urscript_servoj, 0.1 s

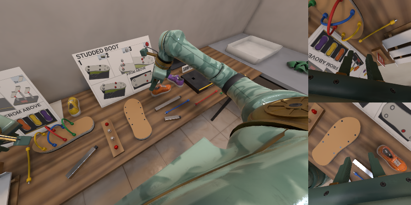R joints 51 50 -32 117 113 -120 37, 479 -247 965, 21 26 -94, 78 -63 0, 40. L joints 74 53 -67 118 98 -131 -37, 506 303 958, 35 31 -88, -65 76 1, 30. Torso joints 301. Base. Camera 144 -41 1329, 52 -33 -79, -54 -84 0
servoj([0.8908, 0.8792, -0.5592, 2.0348, 1.9669, -2.0935, 0.6388]) # right
rq_move(163) # right
servoj([1.2930, 0.9258, -1.1723, 2.0609, 1.7040, -2.2819, -0.6398]) # left
rq_move(186) # left
set_torso([0.301])
set_base([0.000, 0.000, 0.0000])

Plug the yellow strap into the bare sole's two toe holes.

servoj([0.8912, 0.8791, -0.5600, 2.0352, 1.9663, -2.0940, 0.6396]) # right
servoj([1.0963, 1.0752, -1.0164, 2.0952, 1.3862, -1.8958, -1.2358]) # left
